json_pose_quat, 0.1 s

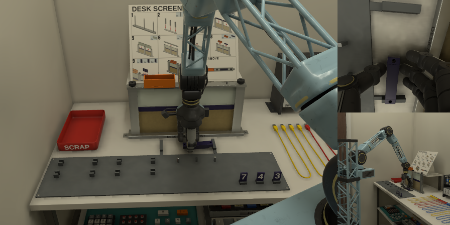R 748 -76 21, 6 -3 -100, 90 -42 7, 24, tips 0 -26 176, 30 31 178, 0 21 179, -30 31 178. Base. Camera -116 449 761, 76 -39 -52, -46 -89 -1
{"arm": {"position": [0.748, -0.076, 0.021], "rotation": [0.029, 0.843, 0.537, 0.017], "gripper": 0.024, "thumb": [0.000, -0.026, 0.176], "index": [0.030, 0.031, 0.178], "middle": [0.000, 0.021, 0.179], "ring": [-0.030, 0.031, 0.178]}, "base": [0.000, 0.000, 0.000]}

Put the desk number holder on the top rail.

{"arm": {"gripper": 0.020, "middle": [0.000, 0.016, 0.179], "ring": [-0.030, 0.031, 0.177]}}
